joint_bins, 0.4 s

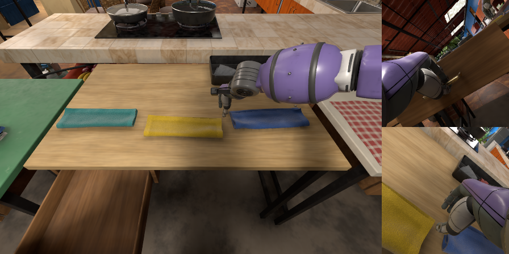R joints 120 30 -119 84 -123 45 -107, 637 -122 874, -1 0 -100, 100 4 0, 32, tips 15 23 125, 21 71 125, 4 70 125, -12 71 122. L joints 30 56 -120 90 -84 -111 148, 152 304 704, 73 0 -68, -68 0 -73, 0, tips 15 -45 123, 22 -54 125, 4 -51 125, -12 -55 122. Torso joints 427. Base. Head 0 49. Camera 168 1 1306, 66 0 -75, 0 -100 0

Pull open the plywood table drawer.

128 128 128 128 128 128 128 87 128 128 128 128 128 128 128 128 128 128 128 128 123 126 128 125 127 124 129 0 128 128 128 128 128 128 128 128 128 128 128 128 128 128 128 128 128 128
